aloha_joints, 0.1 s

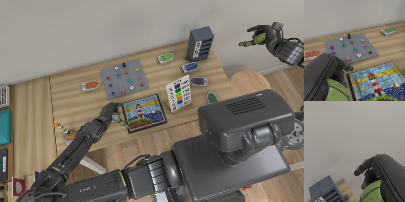R joints 109 87 -85 137 59 -72 122, 449 -300 334, 58 49 -64, 65 -76 1, 47, tips 15 4 124, 15 89 126, 6 44 74, -10 40 66, -21 39 59. L joints 17 107 -41 134 81 -14 53, 353 271 135, 0 -54 -84, -100 -1 1, 66, tips 14 9 124, 15 -100 126, 6 -44 74, -10 -40 66, -22 -40 59. Torso joints 393. Base. Camera -48 221 1044, 42 -9 -90, -28 -96 -4
[0.295, 1.869, -0.723, 2.345, 1.407, -0.251, 0.919, 0.69, 0.014, 0.009, 0.124, 0.015, -0.100, 0.126, 0.006, -0.044, 0.074, -0.010, -0.040, 0.066, -0.022, -0.040, 0.059, 1.907, 1.514, -1.489, 2.392, 1.033, -1.252, 2.122, 0.49, 0.015, 0.004, 0.124, 0.015, 0.089, 0.126, 0.006, 0.044, 0.074, -0.010, 0.040, 0.066, -0.021, 0.039, 0.059, 0.393, 0.000, 0.000, 0.000]

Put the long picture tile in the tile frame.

done
